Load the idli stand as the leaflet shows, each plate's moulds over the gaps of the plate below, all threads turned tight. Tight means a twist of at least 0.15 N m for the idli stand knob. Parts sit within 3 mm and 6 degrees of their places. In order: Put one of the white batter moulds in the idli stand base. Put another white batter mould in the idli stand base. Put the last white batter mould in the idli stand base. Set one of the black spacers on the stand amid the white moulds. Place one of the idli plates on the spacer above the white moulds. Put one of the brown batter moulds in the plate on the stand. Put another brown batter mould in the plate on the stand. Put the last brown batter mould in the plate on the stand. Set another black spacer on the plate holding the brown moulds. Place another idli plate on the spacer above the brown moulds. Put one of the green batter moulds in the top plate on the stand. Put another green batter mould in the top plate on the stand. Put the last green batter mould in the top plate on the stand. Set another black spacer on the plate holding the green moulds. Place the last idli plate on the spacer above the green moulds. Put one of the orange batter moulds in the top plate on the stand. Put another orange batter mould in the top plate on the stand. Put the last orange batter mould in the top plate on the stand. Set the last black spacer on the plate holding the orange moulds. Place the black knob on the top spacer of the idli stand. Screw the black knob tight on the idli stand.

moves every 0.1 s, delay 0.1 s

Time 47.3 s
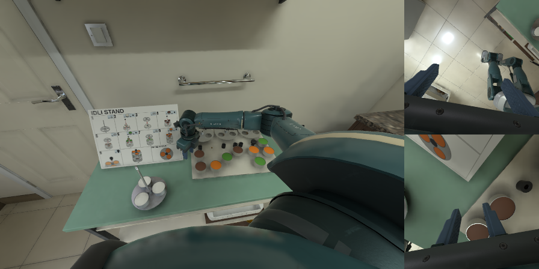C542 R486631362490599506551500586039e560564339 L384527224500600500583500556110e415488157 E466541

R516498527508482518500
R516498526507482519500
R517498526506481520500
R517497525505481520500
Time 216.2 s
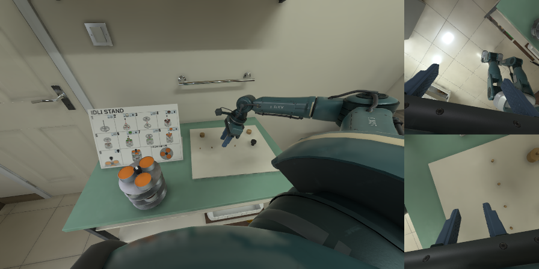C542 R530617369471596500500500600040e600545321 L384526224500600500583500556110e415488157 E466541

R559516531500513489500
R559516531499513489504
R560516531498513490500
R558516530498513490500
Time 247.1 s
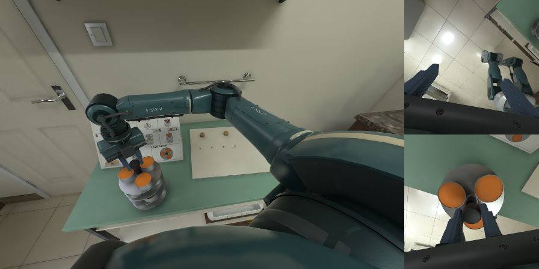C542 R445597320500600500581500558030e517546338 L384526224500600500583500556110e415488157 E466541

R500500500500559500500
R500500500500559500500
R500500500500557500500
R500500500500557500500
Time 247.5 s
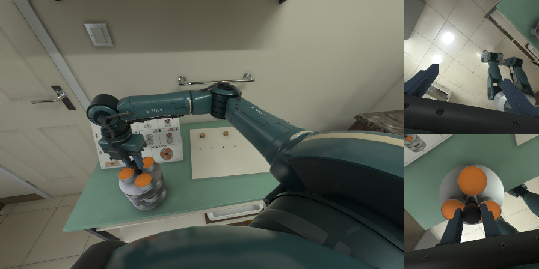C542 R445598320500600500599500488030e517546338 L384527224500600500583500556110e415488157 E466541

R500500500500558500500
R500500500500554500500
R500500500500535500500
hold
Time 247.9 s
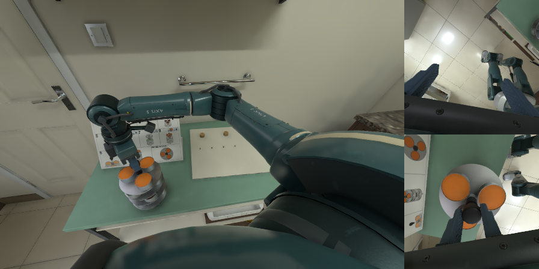C542 R445598320500600500555500416030e517547338 L384527224500600500583500556110e415488157 E466541

hold
hold
R500500500500500500512
hold
hold
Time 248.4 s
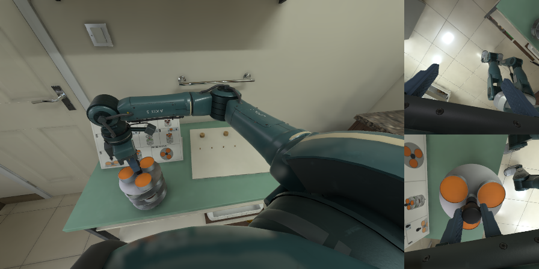C542 R445598320500600500550500413032e517548338 L384527224500600500583500556110e415488157 E466541

hold
R500500500500487500500
R500500500500463500500
R500500500500445500500
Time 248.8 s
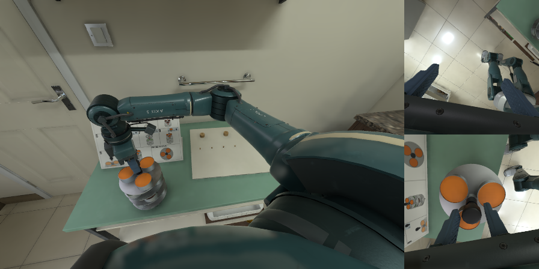C542 R445598320500600500551500414042e517547338 L384527224500600500583500556110e415488157 E466541

R500500500500439500500
R500500500500439500500
R500500500500439500500
R500500500500438500500
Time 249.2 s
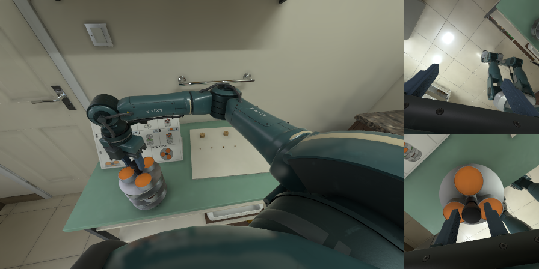C542 R445598320500600500596500473042e517546338 L384527224500600500583500556110e415488157 E466541

R500500500500439500500
R500500500500439500500
R500500500500440500500
R500500500500440501500
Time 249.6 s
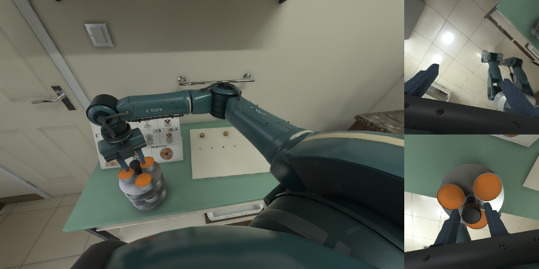C542 R445598320501600500575500567042e517546338 L384527224500600500583500556110e415488157 E466541

R500500500500439501500
R500500500500438500500
R500500500500438500500
R500500500500438500500
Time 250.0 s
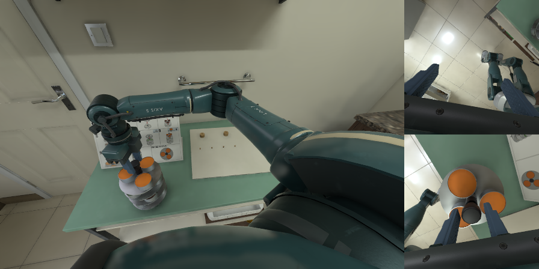C542 R445598320500600500497500600042e517545338 L384527224500600500583500556110e415488157 E466541

R500500500500439500500
R500500500500439500500
R500500500500439500500
R500500500500439500500
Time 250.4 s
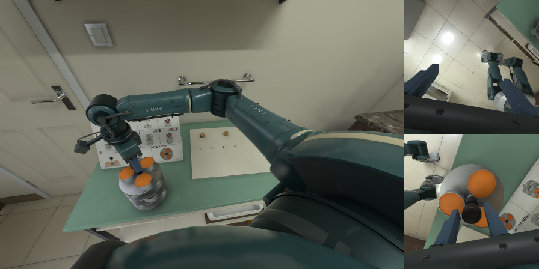C542 R445598320500600500420500561042e517544338 L384527224500600500583500556110e415488157 E466541

R500500500500438500500
R500500500500438500500
R500500500500439500500
R500500500500439500500
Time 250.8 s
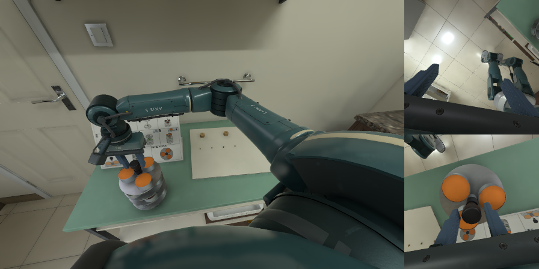C542 R445598320500600500401500488042e517544338 L384527224500600500583500556110e415488157 E466541

R500500500500439500500
R500500500500452500460
R500500500500475500460
R500500500500493500461
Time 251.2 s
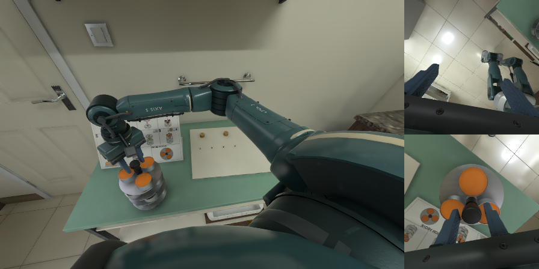C542 R445598320500600500445500417042e517543338 L384527224500600500583500556110e415488157 E466541

hold
hold
hold
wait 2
R500500500500523500500
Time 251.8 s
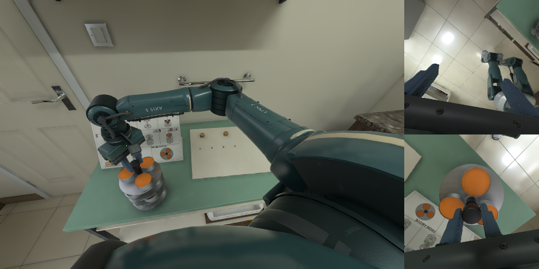C542 R445598320500600500455500411030e517543338 L384527224500600500583500556110e415488157 E466541

R500500500500546500500
R500500500500558500500
R500500500500558500500
R500500500500558500500
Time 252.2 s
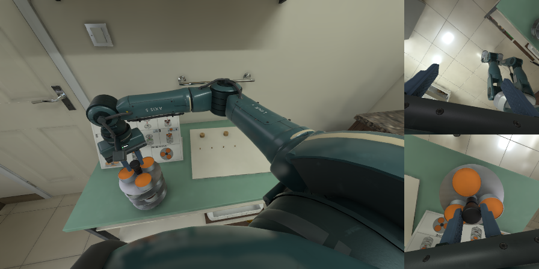C542 R445598320500600500417500445030e517543338 L384527224500600500583500556110e415488157 E466541

R500500500500558500500
R500500500500558500500
R500500500500557500500
R500501500500558500500
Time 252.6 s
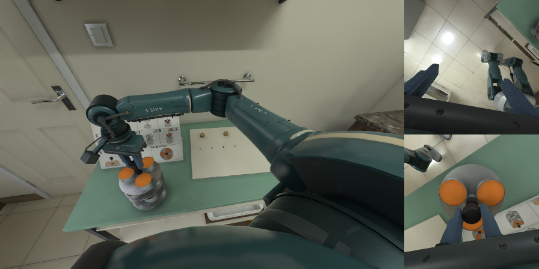C542 R445598320500600500403500524030e517544338 L384527224500600500583500556110e415488157 E466541

R500501500500559500500e499498500
R500501500500558500500
R500501500500557500500
R500501500500558500500
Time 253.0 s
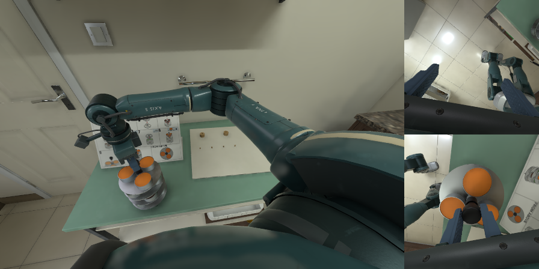C542 R444597320500600500444500583030e517543338 L384526224500600500583500556110e415488157 E466541

R500501500500558500500
R500501500500557500500
R500501500500558500500
R500501500500559500500
